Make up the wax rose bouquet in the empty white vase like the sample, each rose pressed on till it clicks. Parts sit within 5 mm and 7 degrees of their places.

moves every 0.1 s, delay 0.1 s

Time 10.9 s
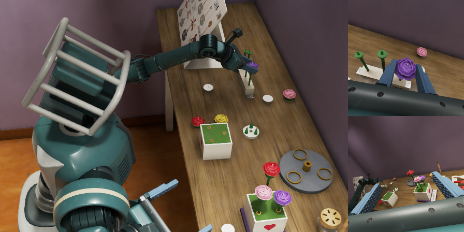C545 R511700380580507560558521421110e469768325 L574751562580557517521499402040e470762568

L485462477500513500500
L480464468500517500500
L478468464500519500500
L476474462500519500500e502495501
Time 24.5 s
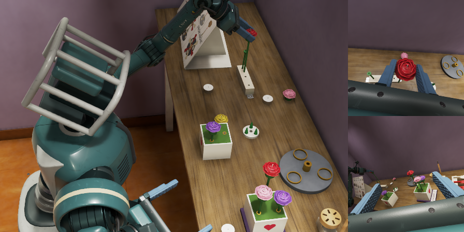C545 R511700380580507560558521421110e469768325 L566715554578562494492500400041e482743567

L484485449499513500500e512493492
L483491448500512500500e505493497
L482496448500512500500e501493500
L483502447500512500500e501495500
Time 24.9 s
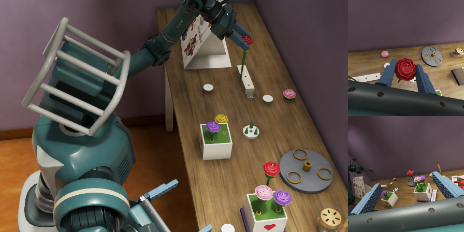C545 R511700380580507560558521421110e469768325 L559708532576562480474500403041e486739564

L483507448499512500500
L483512449499513500500
L483518450500513501500
L483522453500511500500
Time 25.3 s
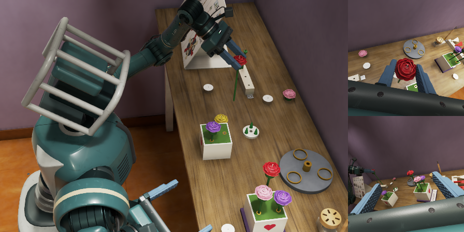C545 R511700380580507560558521421110e469768325 L550712506570562464454500411041e489741561

L485524458500510500500
L490523471500508500500
L494519483499505500500
L497511494
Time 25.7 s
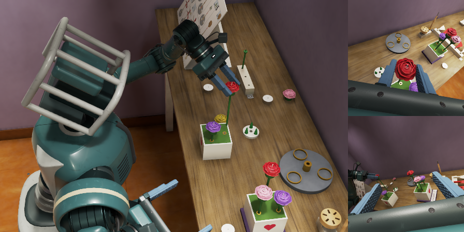C545 R511700380580507560558521421110e469768325 L545721491565562456444501417041e490745559

L499503499
hold
hold
L500501501501500501500
